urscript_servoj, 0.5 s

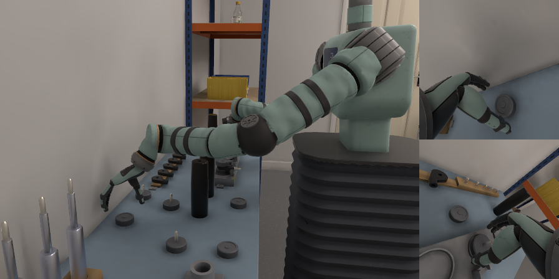R joints 11 39 -17 112 45 -123 123, 419 -369 69, -1 0 -100, 53 -85 0, 61, tips 13 2 105, 18 76 105, 3 77 106. L joints 53 29 -45 59 41 -79 92, 637 245 57, 0 -1 -100, -86 -50 0, 81, tips 13 8 104, 18 -86 105, 4 -87 105. Torso joints 286. Base. Camera 287 1020 451, 15 -96 -25, -99 -15 1
servoj([0.1923, 0.6731, -0.2889, 1.9517, 0.7808, -2.1393, 2.1488]) # right
rq_move(61) # right
set_thumb([0.013, 0.002, 0.105]) # right
set_index([0.018, 0.076, 0.105]) # right
set_middle([0.003, 0.077, 0.106]) # right
servoj([0.9181, 0.5107, -0.7802, 1.0302, 0.7231, -1.3741, 1.5989]) # left
rq_move(0) # left
set_thumb([0.013, 0.008, 0.104]) # left
set_index([0.018, -0.086, 0.105]) # left
set_middle([0.004, -0.087, 0.105]) # left
set_torso([0.286])
set_base([0.000, 0.000, 0.0000])

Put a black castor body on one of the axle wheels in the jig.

servoj([0.4363, 0.7506, -0.4973, 1.8123, 0.7785, -1.7260, 1.6743]) # right
rq_move(34) # right
set_thumb([0.013, -0.002, 0.105]) # right
set_index([0.018, 0.080, 0.105]) # right
set_middle([0.004, 0.081, 0.106]) # right
servoj([0.9176, 0.5088, -0.7819, 1.0255, 0.7211, -1.3693, 1.5980]) # left
set_torso([0.287])
set_base([0.000, 0.000, -0.0001])
